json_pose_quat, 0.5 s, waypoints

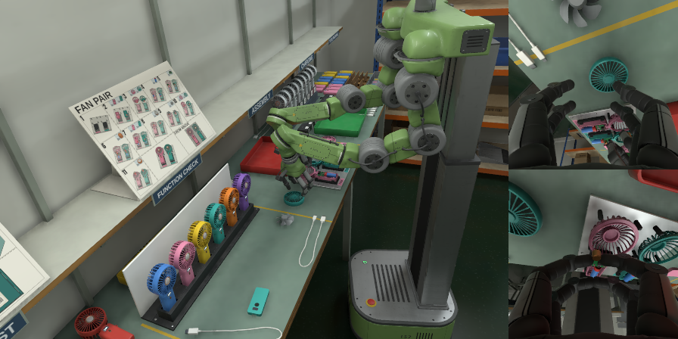R 418 -51 83, -44 1 -90, -2 -100 -1, 6, tips 18 -6 130, 18 16 129, -18 6 130, -18 -6 130. L 449 103 82, -15 -20 -97, 80 -60 0, 56, tips 18 36 146, 18 -36 147, -18 -36 147, -18 36 147. Base. Camera 366 1322 913, 17 -84 -51, -98 -14 -10
{"right": {"position": [0.418, -0.051, 0.083], "rotation": [0.005, -0.974, 0.008, 0.227], "gripper": 0.006, "thumb": [0.018, -0.006, 0.130], "index": [0.018, 0.016, 0.129], "middle": [-0.018, 0.006, 0.130], "ring": [-0.018, -0.006, 0.130]}, "left": {"position": [0.449, 0.103, 0.082], "rotation": [0.058, 0.886, 0.445, -0.114], "gripper": 0.056, "thumb": [0.018, 0.036, 0.146], "index": [0.018, -0.036, 0.147], "middle": [-0.018, -0.036, 0.147], "ring": [-0.018, 0.036, 0.147]}, "base": [0.000, 0.000, 0.000]}

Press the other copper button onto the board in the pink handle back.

{"right": {"position": [0.419, -0.049, 0.082], "gripper": 0.000, "thumb": [0.018, -0.004, 0.128], "index": [0.018, 0.012, 0.127], "middle": [-0.018, 0.000, 0.126], "ring": [-0.018, 0.000, 0.126]}, "left": {"position": [0.450, 0.105, 0.081], "rotation": [0.059, 0.886, 0.445, -0.114], "thumb": [0.018, 0.036, 0.147]}, "base": [-0.040, 0.088, -0.243]}
